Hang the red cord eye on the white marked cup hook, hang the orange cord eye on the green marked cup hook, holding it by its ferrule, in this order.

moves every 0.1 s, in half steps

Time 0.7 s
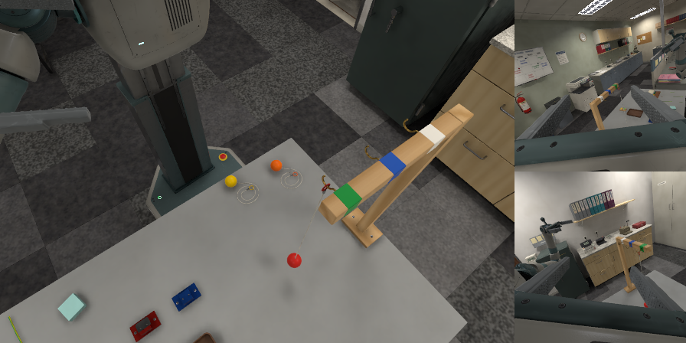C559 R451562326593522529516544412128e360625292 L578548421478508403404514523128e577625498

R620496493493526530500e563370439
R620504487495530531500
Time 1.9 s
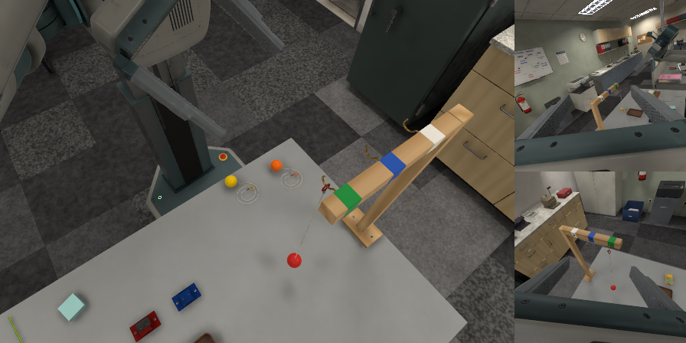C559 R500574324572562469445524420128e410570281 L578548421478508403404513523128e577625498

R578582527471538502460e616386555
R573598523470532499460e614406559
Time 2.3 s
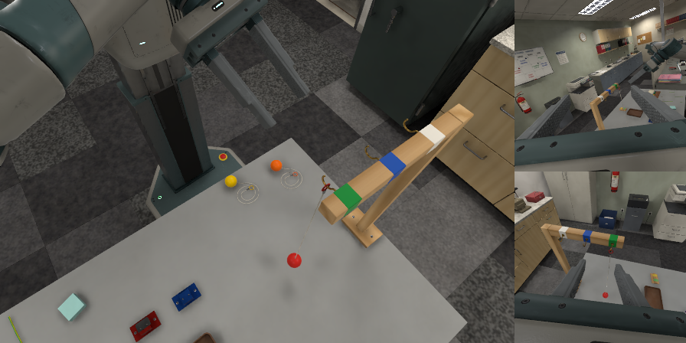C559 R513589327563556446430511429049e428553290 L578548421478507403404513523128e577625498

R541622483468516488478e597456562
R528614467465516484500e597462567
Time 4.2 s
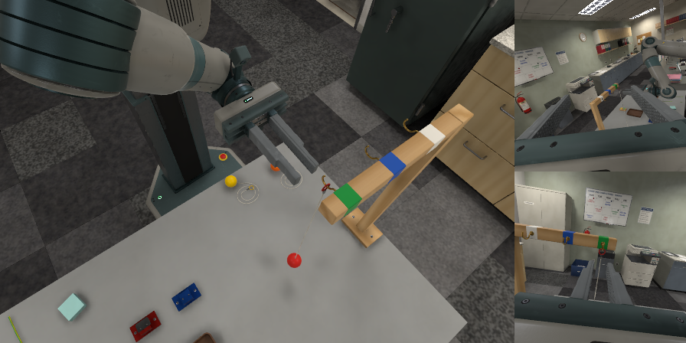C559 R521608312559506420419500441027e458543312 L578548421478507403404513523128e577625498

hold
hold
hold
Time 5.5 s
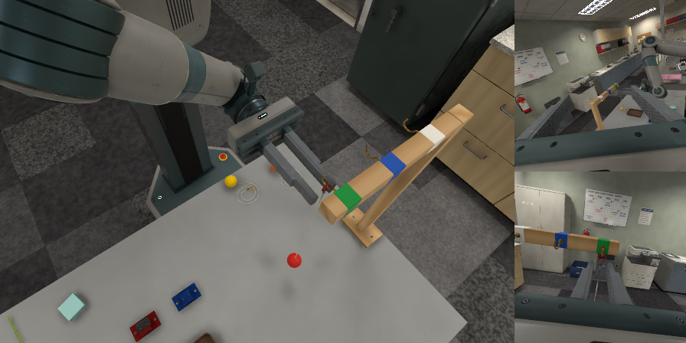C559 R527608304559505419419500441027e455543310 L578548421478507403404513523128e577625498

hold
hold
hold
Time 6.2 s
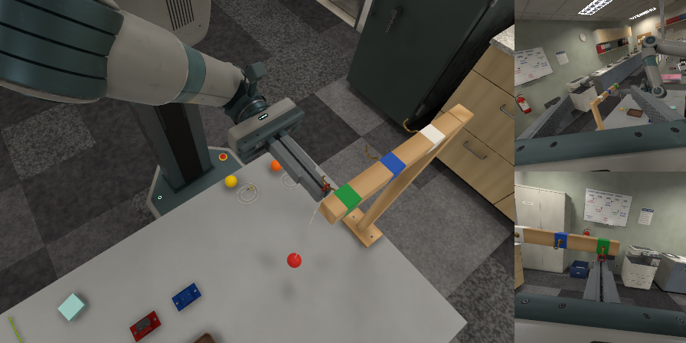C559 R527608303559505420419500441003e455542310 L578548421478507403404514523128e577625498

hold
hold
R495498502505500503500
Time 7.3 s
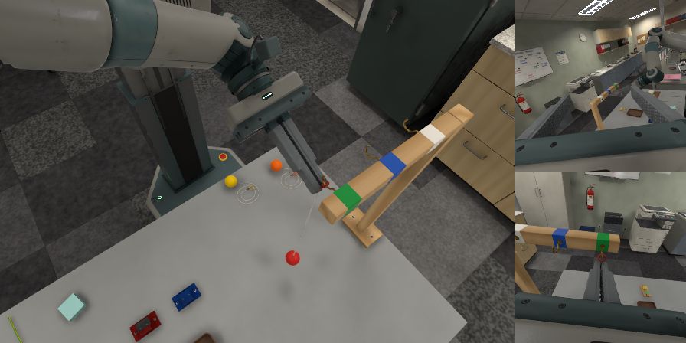C559 R525607306555545429419506441003e438531305 L578548421478507403404514523128e577625498

R489492515548494524500e425472481
R489490515549494523500e431478482
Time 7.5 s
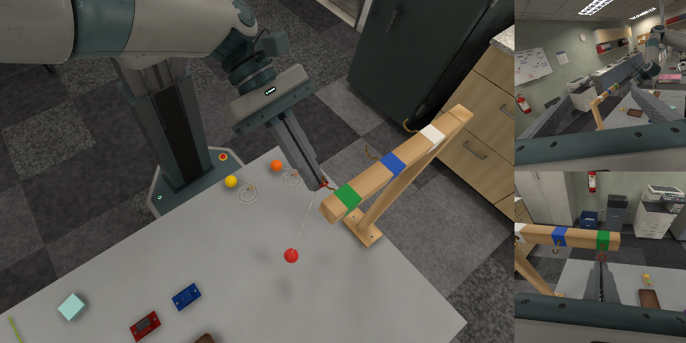C559 R525607307552558437420508441003e432529303 L578548421478507403404513523128e577625498

R489488515547494522500e439484483
R489488515547494522500e447494482
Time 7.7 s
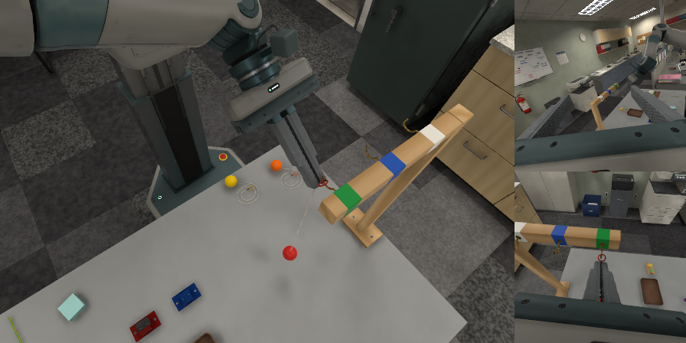C559 R524606308549569446420510441003e426527302 L578548421478507403404514523128e577625498

R492488514547492522500e456502482
R491486511547492522500
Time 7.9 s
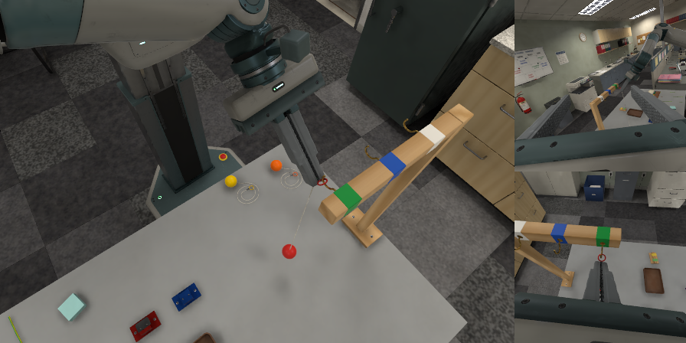C559 R524606309545578456420513441003e422527301 L578548421478507403404514523128e577625498

R492484512547492522500
R491482509545492521500
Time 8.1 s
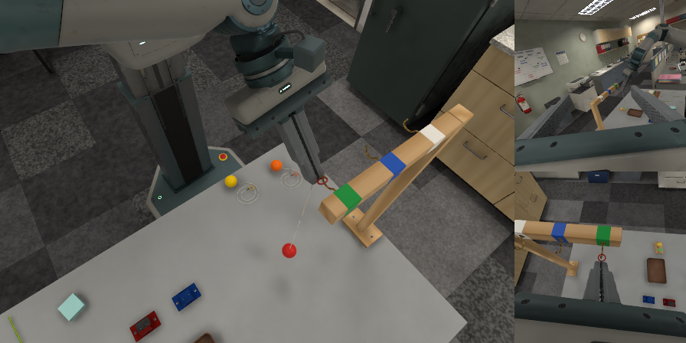C559 R523604310541585468420516441003e419528299 L578548421478507403404514523128e577625498

R491482509541492521500
R492480507532494517500
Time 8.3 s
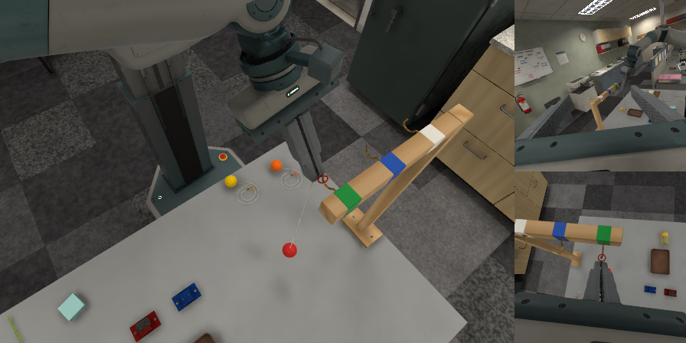C559 R523603310536591479421518442003e418530298 L578548421478507403404514523128e577625498

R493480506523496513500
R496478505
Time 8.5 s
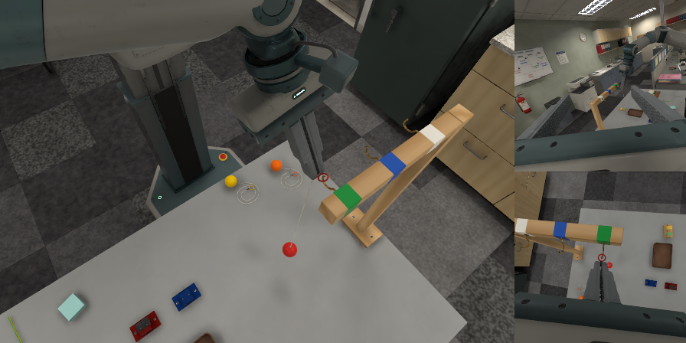C559 R523602310533593485421519442003e418531297 L578548421478508403404513523128e577625498

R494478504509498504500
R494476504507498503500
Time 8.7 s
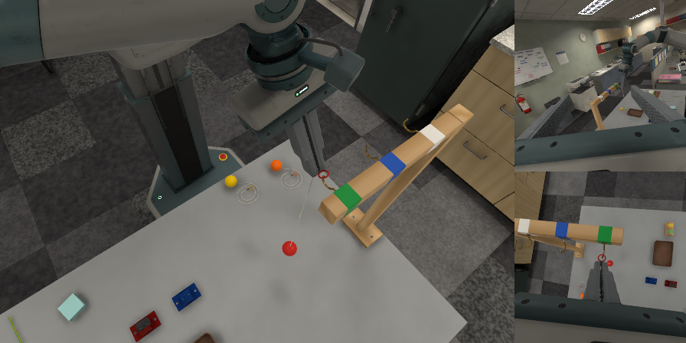C559 R523600311532594487421519442003e418531297 L578548421478507403404513523128e577625498

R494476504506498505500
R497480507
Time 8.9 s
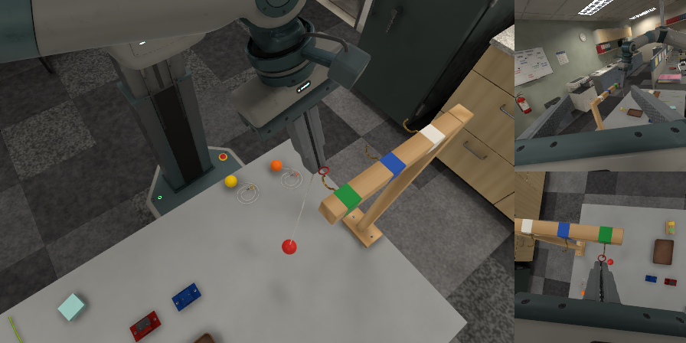C559 R522598311531594489421519442003e418531297 L578548421478507403404513523128e577625498

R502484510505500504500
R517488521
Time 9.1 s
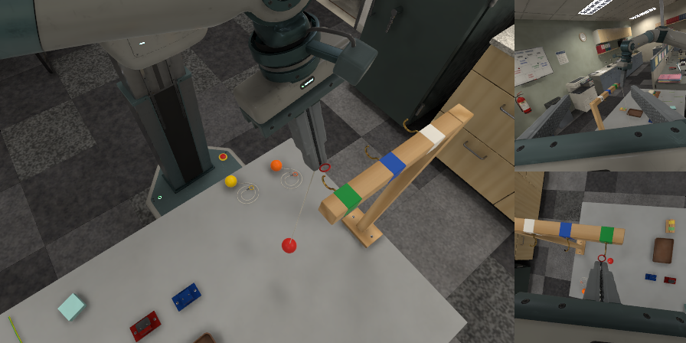C559 R523597312530595490421519442003e419531297 L578548421478507403404514523128e577625498

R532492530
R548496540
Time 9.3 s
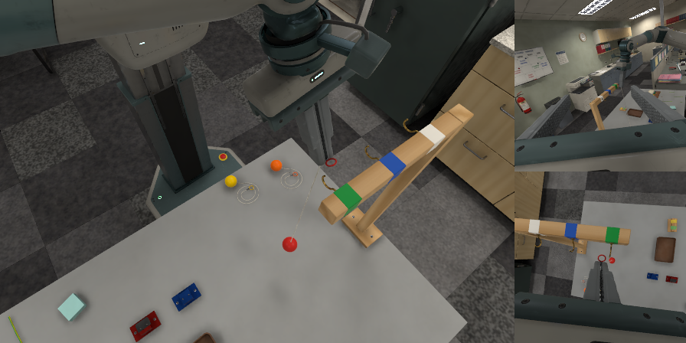C559 R526596314529595490421519442003e422530298 L578548421478507403404514523128e577625498

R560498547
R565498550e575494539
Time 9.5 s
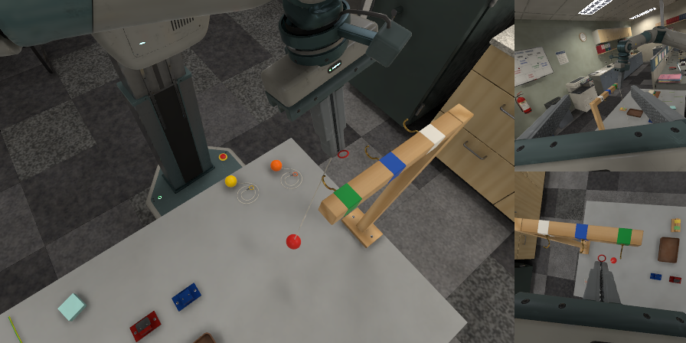C559 R531596318529595491421519442003e427530301 L578548421478507403404514523128e577625498

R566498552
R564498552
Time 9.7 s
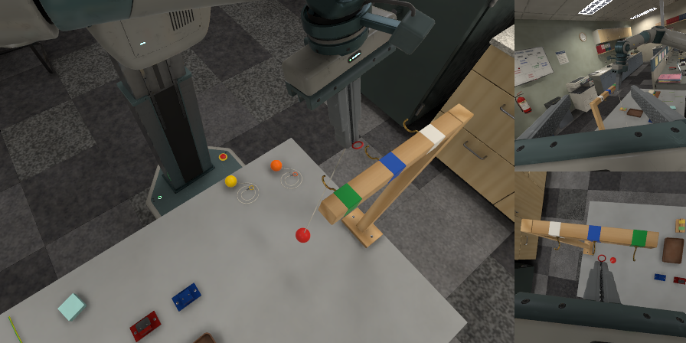C559 R537597322529595490420518442003e433529304 L578548421478507403404513523128e577625498

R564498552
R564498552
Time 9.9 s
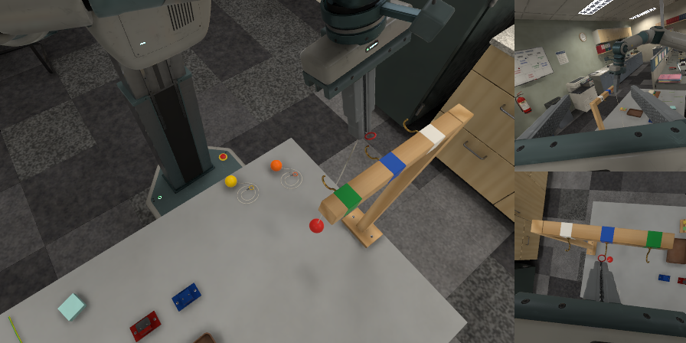C559 R542596326529595490420519442003e439529307 L578548421478507403404513523128e577625498

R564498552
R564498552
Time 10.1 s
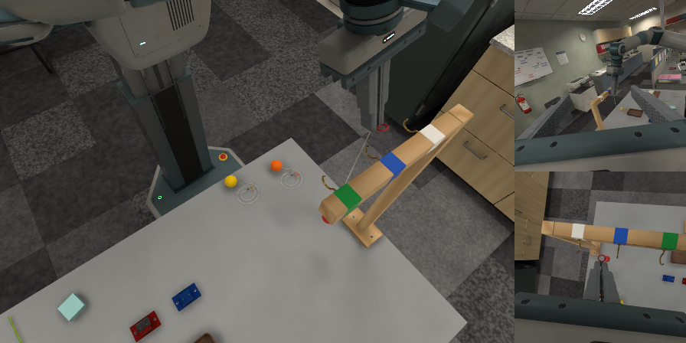C559 R548597330529595490420518442003e445530311 L578548421478508403404513523128e577625498

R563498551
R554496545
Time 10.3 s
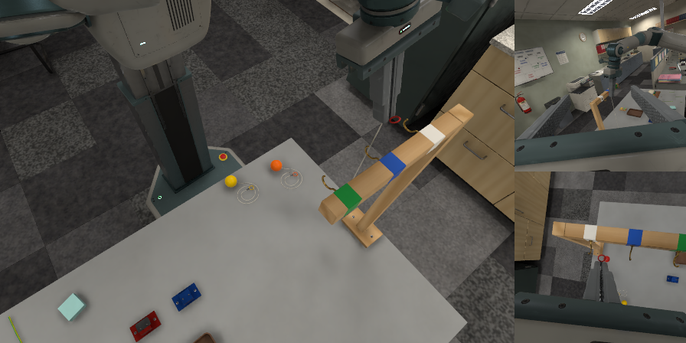C559 R553597334529595490420518442003e450530314 L578548421478508403404513523128e577625498

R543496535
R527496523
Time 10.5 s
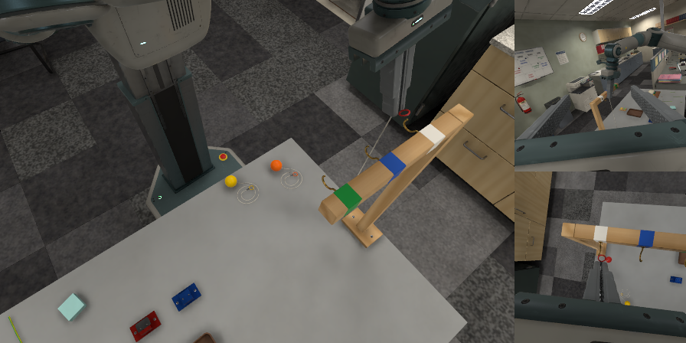C559 R557596337529595490421518442003e454531318 L578548421478507403404513523128e577625498

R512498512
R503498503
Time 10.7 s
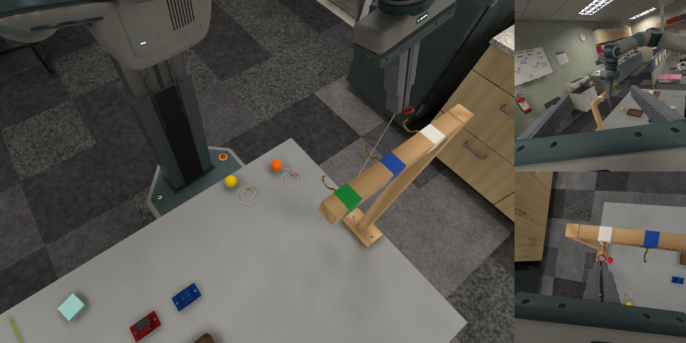C559 R558596338529595490421519442003e456531319 L578548421478507403404513523128e577625498

hold
hold
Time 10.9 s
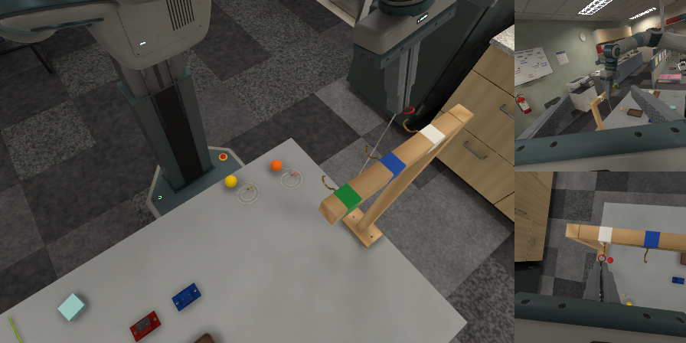C559 R558596338530595490421519442003e456531319 L578548421478508403404514523128e577625498

hold
hold
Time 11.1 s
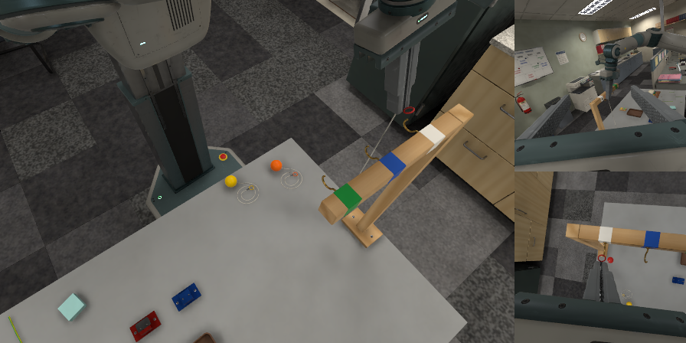C559 R558596338530595490421519442003e456531319 L578548421478507403404514523128e577625498

hold
hold
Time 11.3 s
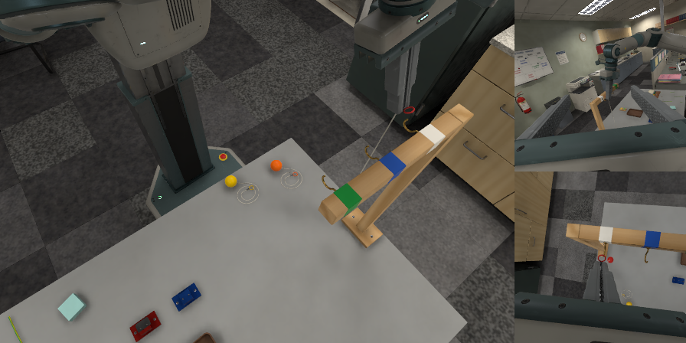C559 R558596338530595490421519442003e456531319 L578548421478507403404513523128e577625498

R496500500508498502500
R496500500515496505500
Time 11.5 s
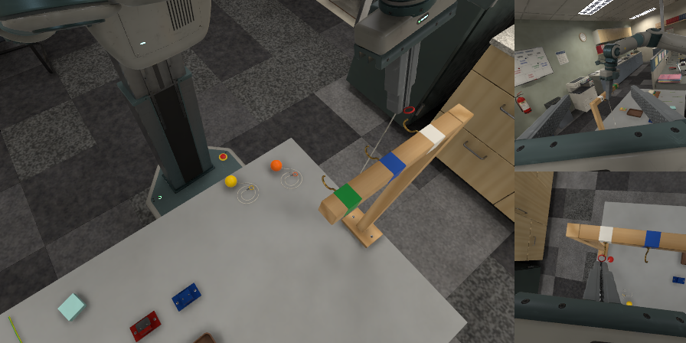C559 R558597338529595492421520442003e456531319 L578548421478507403404513523128e577625498

R496504498526494510500
R496508498532494512500
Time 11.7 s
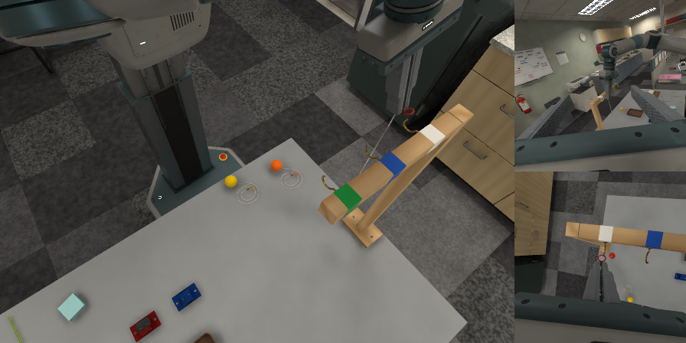C559 R558597338527596500421521442003e457534317 L578548421478507403404514523128e577625498

R499514497525496507500
R499516497
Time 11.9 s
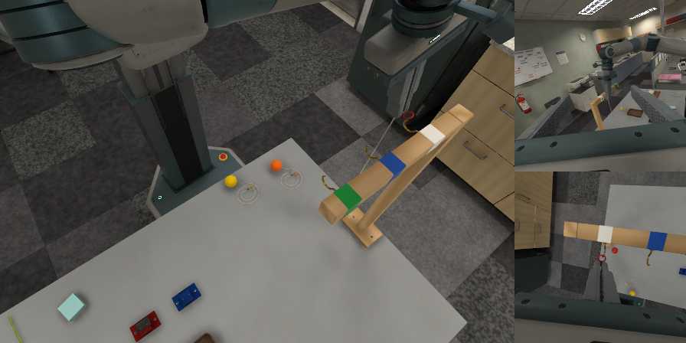C559 R559598337524597507421524443003e458538316 L578548421478508403404513523128e577625498

R498516499503500499500
R496516500497502497500
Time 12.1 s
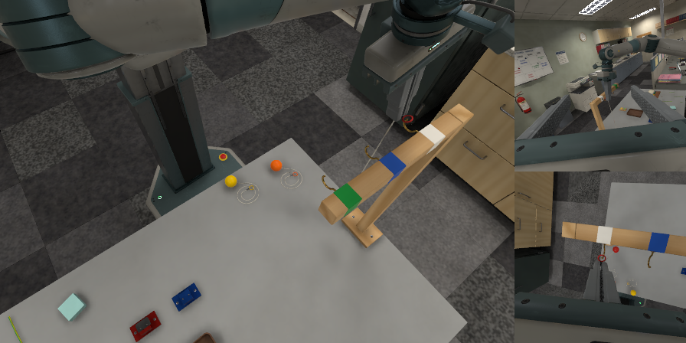C559 R559600337524597508421524443003e458540315 L578548421478508403404513523128e577625498

R496518500488504492500
R498518499481506489500
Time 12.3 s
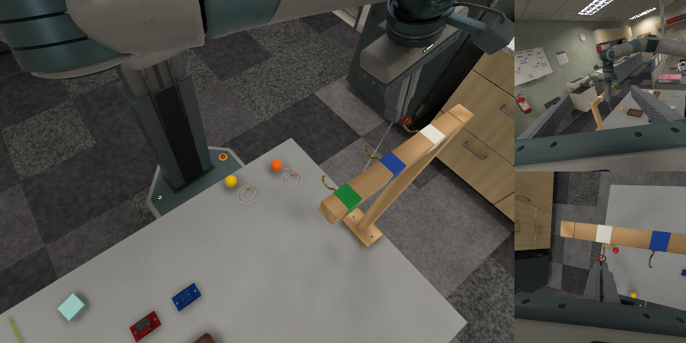C559 R559601337526596505421524443003e458539315 L578548421478507403404514523128e577625498

R500516496469508486500
R501514494462508482500
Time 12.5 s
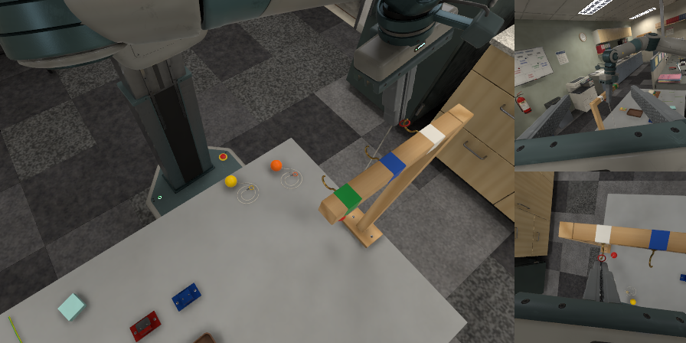C559 R559603337530595496421522443003e457537315 L578548421478508403404513523128e577625498

R501512494456508480500
R501510494455508479500e502444547
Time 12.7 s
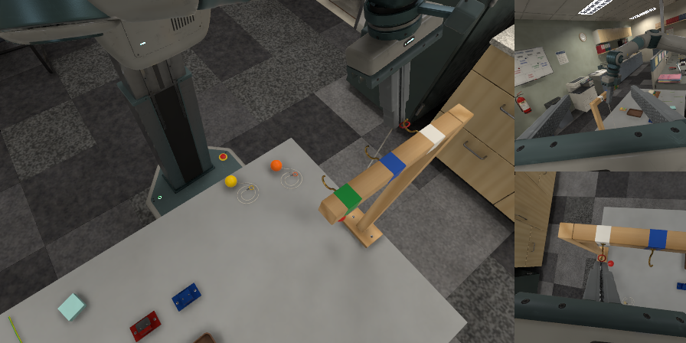C559 R560604336535592484421520443003e456533317 L578548421478507403404513523128e577625498

R501510494455508479500
R502508492453508478500
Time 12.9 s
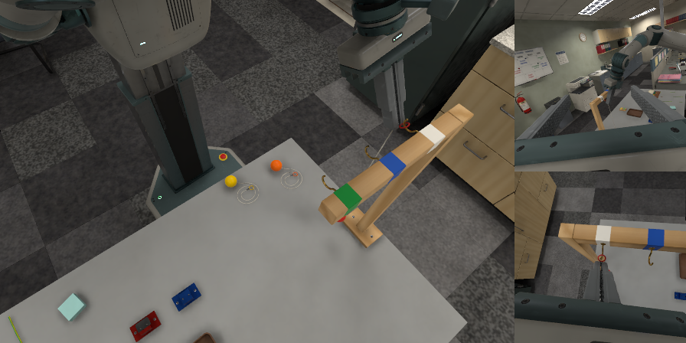C559 R560605336539587471420517442003e456528322 L578548421478507403404514523128e577625498

R502508490453508478500
R503506488453508478500
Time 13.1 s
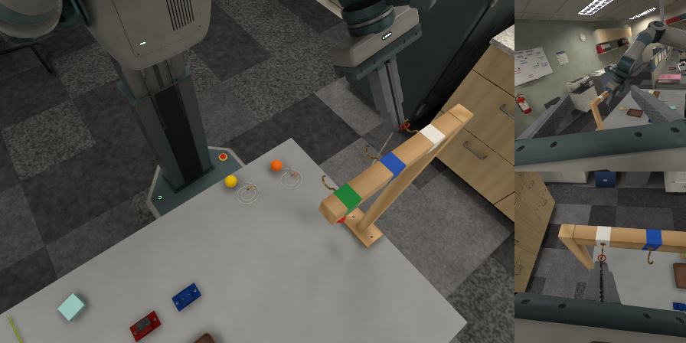C559 R561606335544580459420514442003e457524327 L578548421478507403404513523128e577625498

R503506488453506478500
R503506488453506478500
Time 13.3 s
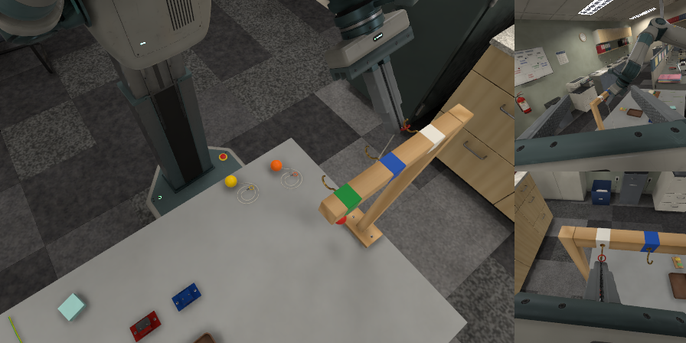C559 R561607334547571448420511442003e460522332 L578548421478507403404513523128e577625498

R501508487452504480500e548508557
R502506490456504482500e549526538
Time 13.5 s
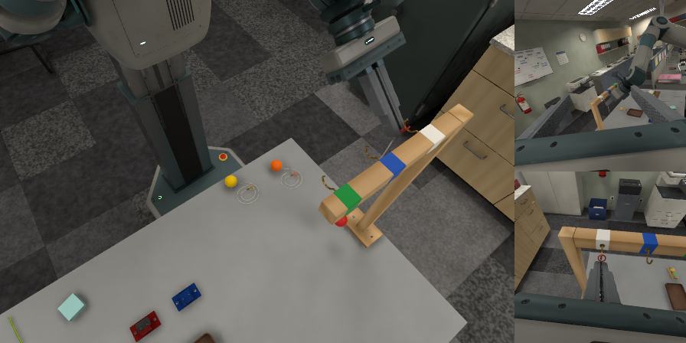C559 R562608333550561439419508441003e463521337 L578548421478507403404514523128e577625498

R502504492465502484500e543536517
R501502494475502488500e531534505
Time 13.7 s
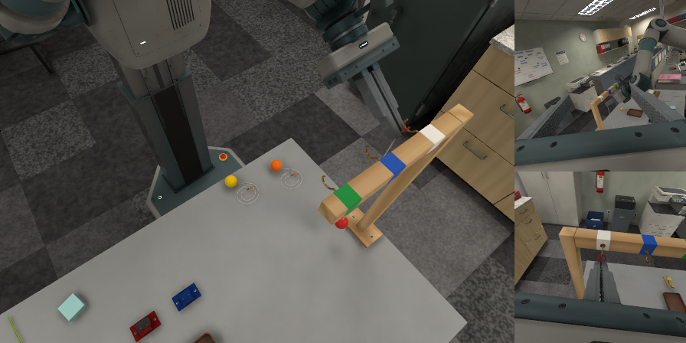C559 R562608332552553433419505441003e466524339 L578548421478507403404513523128e577625498

hold
R496498498493500497500
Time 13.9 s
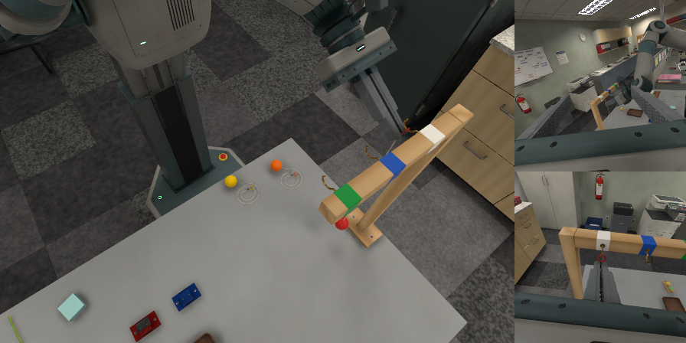C559 R562608332553549431419504441003e468526339 L578548421478508403404513523128e577625498

hold
hold
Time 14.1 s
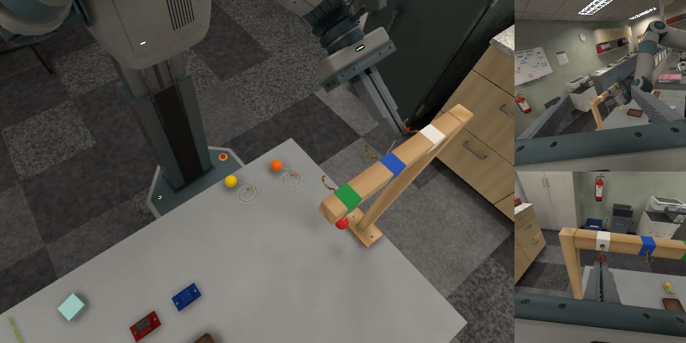C559 R562608332553549431419504441003e468526339 L578548421478507403404514523128e577625498

hold
hold
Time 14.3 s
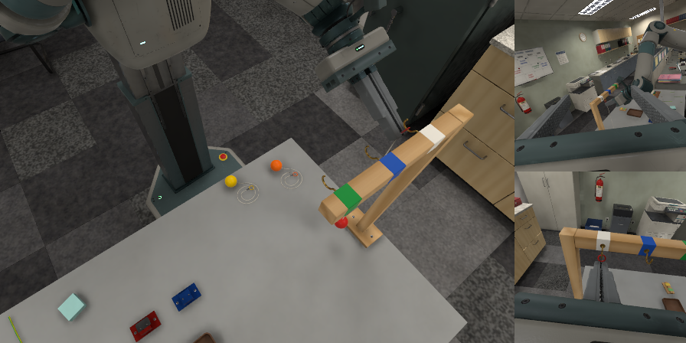C559 R562608332553549431419504441003e468526339 L578548421478507403404514523128e577625498

hold
hold
